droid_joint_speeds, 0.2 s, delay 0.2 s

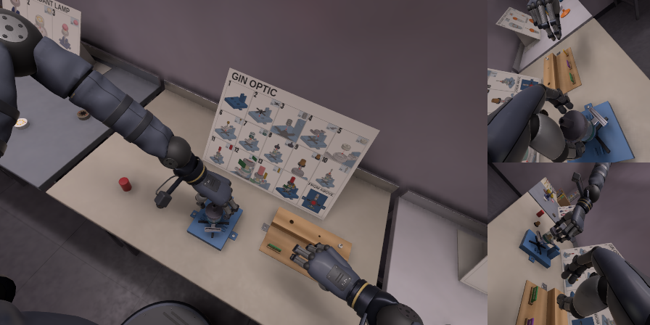R joints 114 67 -147 113 6 25 46, 455 -196 1032, 31 37 -87, 5 91 40, 24, tips 15 27 124, 24 66 126, 6 66 126, -10 40 66, -21 39 60. L joints 112 31 -140 113 108 -11 -15, 453 67 1001, 0 0 -100, -27 96 0, 56, tips 15 -11 124, 23 -83 126, 6 -82 125, -10 -40 66, -22 -39 60. Torso joints 805. Camera 216 -89 1647, 53 22 -82, 53 -84 12

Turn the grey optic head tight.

[-0.01, -0.01, 0.01, 0.00, 0.00, -0.01, 0.00, 0.76, 0.000, 0.000, 0.000, 0.000, 0.000, 0.000, 0.000, 0.000, 0.000, 0.000, 0.000, 0.000, 0.000, 0.000, 0.000, -0.05, 0.09, 0.10, 0.09, -1.59, -0.17, 1.73, 0.41, 0.000, 0.000, 0.000, 0.000, 0.000, 0.000, 0.000, 0.000, 0.000, 0.000, 0.000, 0.000, 0.000, 0.000, 0.000, 0.002]
